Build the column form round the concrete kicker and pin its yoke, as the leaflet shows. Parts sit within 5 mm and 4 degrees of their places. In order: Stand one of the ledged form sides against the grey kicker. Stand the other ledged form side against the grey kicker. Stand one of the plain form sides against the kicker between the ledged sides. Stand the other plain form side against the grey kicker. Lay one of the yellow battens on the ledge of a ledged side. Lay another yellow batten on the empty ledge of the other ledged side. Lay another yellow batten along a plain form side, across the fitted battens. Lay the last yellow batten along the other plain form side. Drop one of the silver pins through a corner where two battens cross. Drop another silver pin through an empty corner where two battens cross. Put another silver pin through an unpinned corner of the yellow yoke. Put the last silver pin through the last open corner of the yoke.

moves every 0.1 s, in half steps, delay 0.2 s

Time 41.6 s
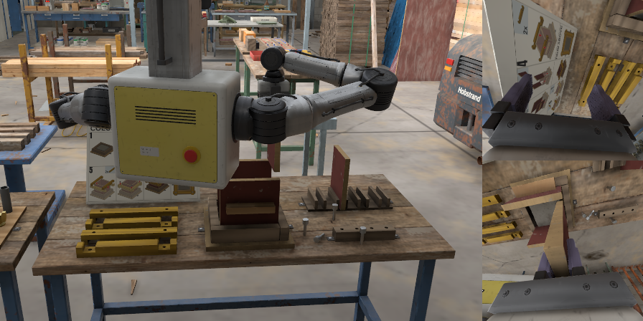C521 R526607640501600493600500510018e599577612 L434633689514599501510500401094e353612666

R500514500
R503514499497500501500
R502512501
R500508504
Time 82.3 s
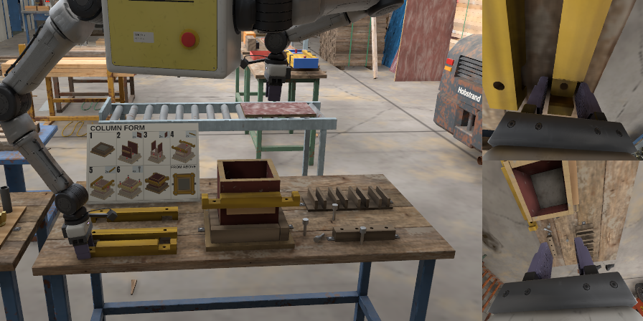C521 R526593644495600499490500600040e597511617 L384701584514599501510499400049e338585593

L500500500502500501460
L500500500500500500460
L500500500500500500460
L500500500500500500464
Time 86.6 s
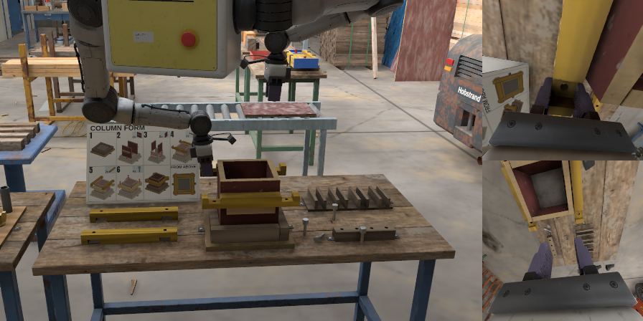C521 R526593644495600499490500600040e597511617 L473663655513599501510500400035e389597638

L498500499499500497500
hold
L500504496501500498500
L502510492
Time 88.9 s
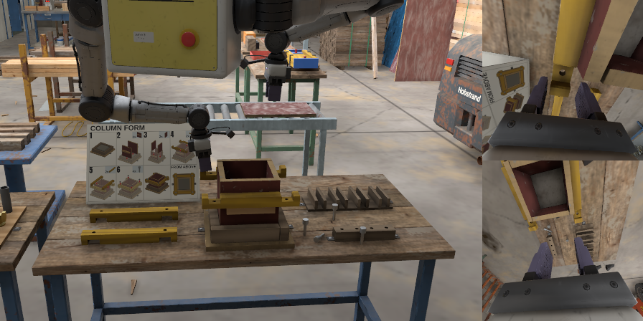C521 R526593644495600500490500600040e597511617 L469655653511599501510500400049e384596639

L441514485498500511500e463490499
L447536487498500511500
L453558488499500509500
L462578486499500506500
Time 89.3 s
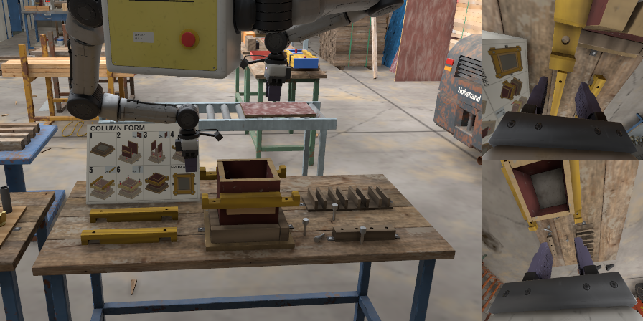C521 R526593644495600500490500600040e597511617 L456659650502600500510500400049e377594638

L468590487500500504500
L475594492500500504500
L481588493500500507500
L489566495
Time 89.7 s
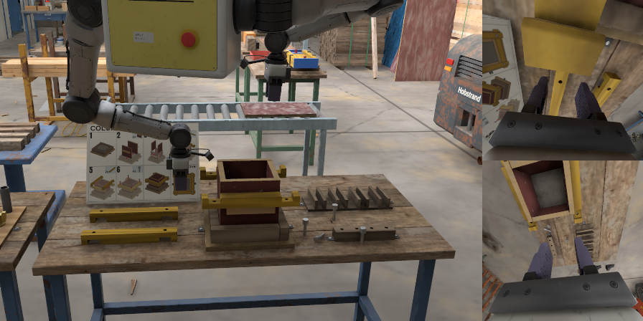C521 R526593644495600499490500600040e597511617 L449678648498600499510500401049e377597633

L495542497500500504500
L496522500
hold
hold
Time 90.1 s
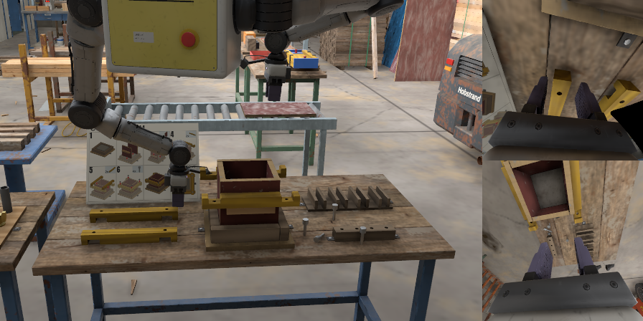C521 R526593644495600499490500600040e597511617 L447689647494600499510500401049e382600631

hold
L500514500
L502530501
L501544498
L501550498
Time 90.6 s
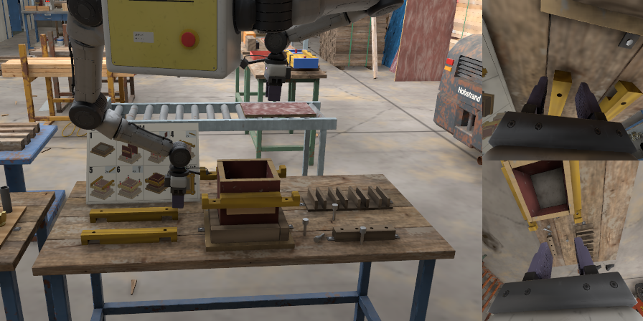C521 R526593644495600500490500600040e597511617 L447691647494600499510500400049e384601630

L500544500
L502530501
L500516500
hold
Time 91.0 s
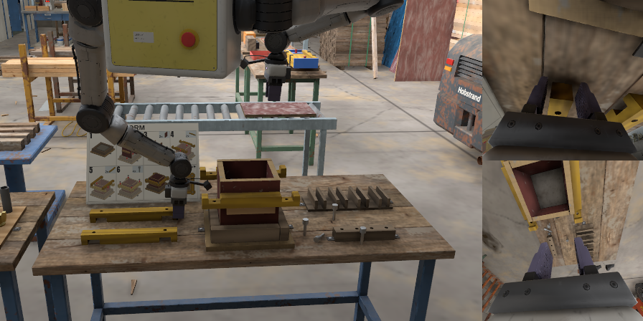C521 R526593644495600499490500600040e597511617 L447700647494600499510500401049e390603628

L500500500
L500500500500500500460
L500500500500500500460
L500500500500500500460
hold
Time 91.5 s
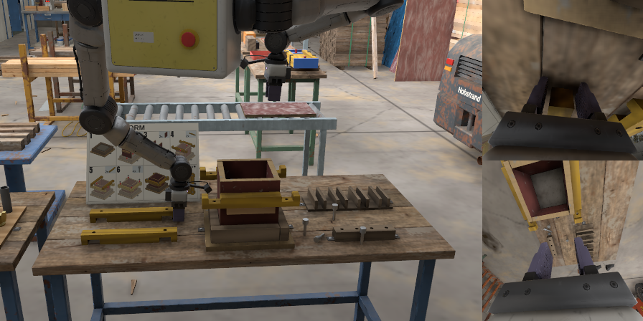C521 R526593644495600499490500600040e597511617 L447702647494600499510500400049e391603628

L500500500500500500460
L500500500500500500465
hold
hold
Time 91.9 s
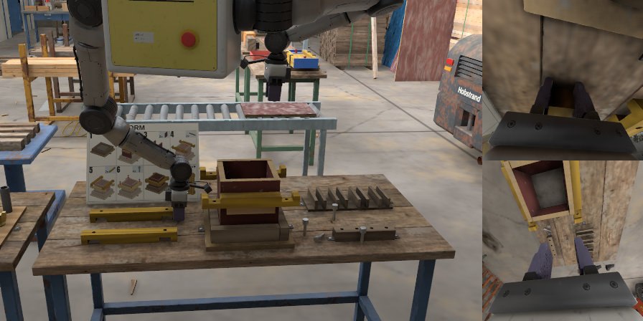C521 R526593644495600499490500600040e597511617 L447702647494600499510500400035e391603628

L500482500500496500500
L499460502500488500500
L498442503500478500500
L500430504500470500500e462488509
L501426505499466502500
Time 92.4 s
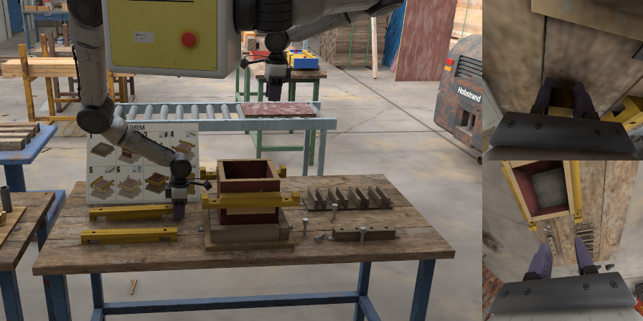C521 R526593644495600499490500600040e597511617 L447696647495600499516500401035e385602628

L503428511499466502500
L503434511499466502500
L504436509499466502500
L504438512500466500500
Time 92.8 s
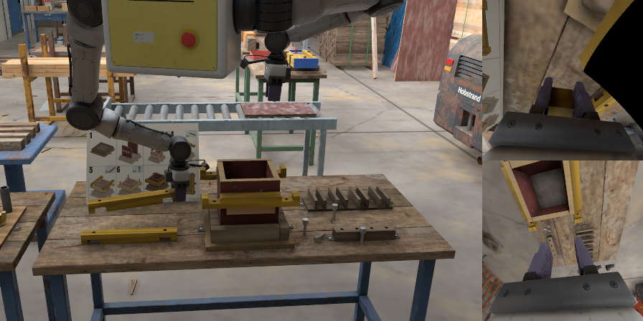C521 R526593644495600500490500600040e597511617 L448680649496600498541500409035e378600629

L506442513500464500500
L506446513499464502500
L511448513499466502500
L512450514499466502500
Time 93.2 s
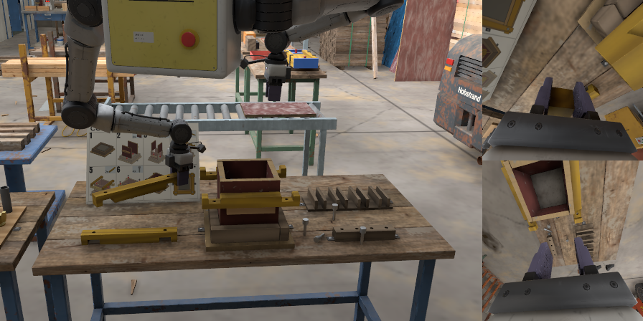C521 R526593644495600499490500600040e597511617 L449667651497600497564499424035e375599628

L514454516499464502500
L517460515499464502500
L521466515500466500500
L526470518500466500500
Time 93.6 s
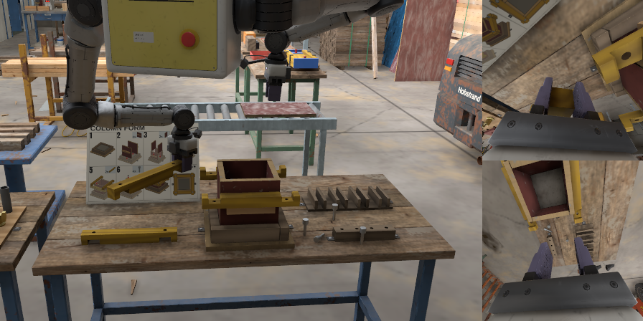C521 R526593644495600499490500600040e597511617 L452657654497600496583500444035e377600628

L530476520499466502500
L539486521497466501500e542506507
L544494520497466501500e548508506
L550504521499464502500e557510502
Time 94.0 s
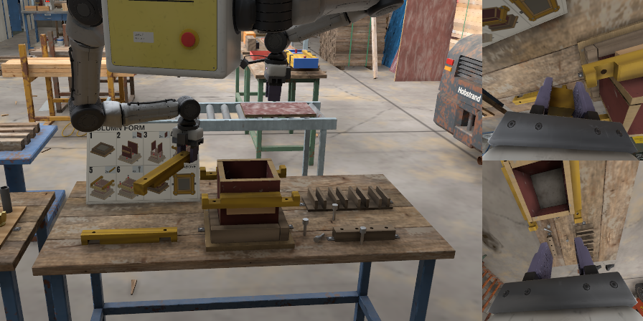C521 R526593644495600499490500600040e597511617 L458651658499600495595500468035e385602628

L554512519500466500500
L551514517498466499500
L539512512497468501500
L525510506499478502500
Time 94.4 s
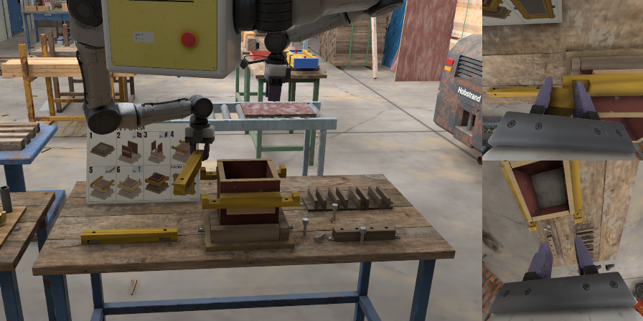C521 R526593644495600499490500600040e597511617 L469652663500600495600500494035e397604628

L513510501500488500500
L503506499498494499500
hold
L500498500
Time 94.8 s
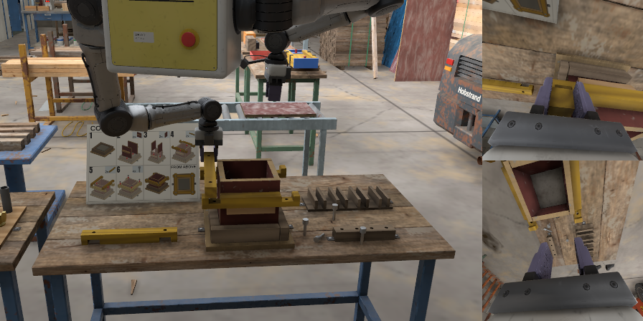C521 R526593644495600499490500600040e597511617 L474655664500600495600500510035e402604627

hold
L503500499
L505504499
L509510501
L507520500
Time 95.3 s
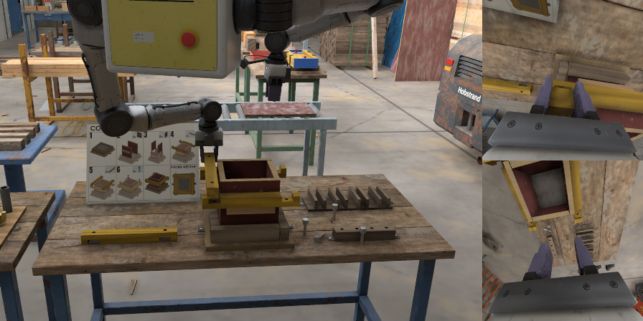C521 R526593644495600499490500600040e597511617 L474655664501600495600500510035e402604627

L503526499498498499500
L498524499
L498522499
L500518500
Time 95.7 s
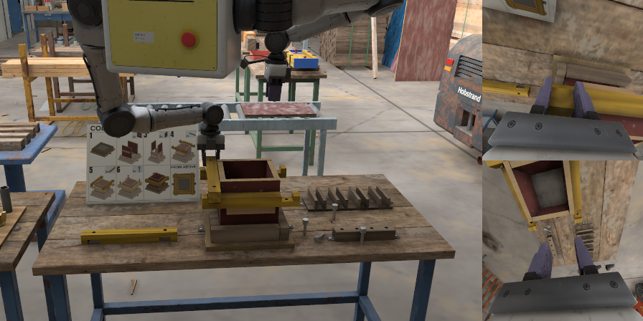C521 R526593644495600499490500600040e597511617 L475660664501600494599500510035e404605626

L500518500
L500518500
L501518498
hold
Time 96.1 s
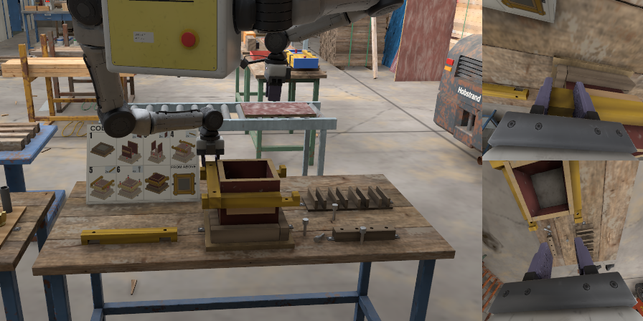C521 R526593644495600499490500600040e597511617 L475664664501600495599500511035e405605625

L500502500
hold
hold
L500500500500500500514
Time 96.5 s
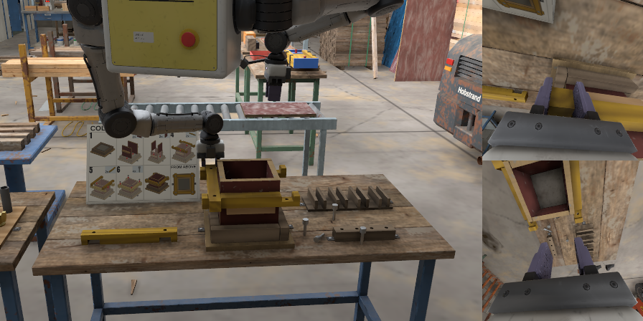C521 R526593644495600499490500600040e597511617 L475666664501600495599500511035e405605625

hold
hold
hold
hold
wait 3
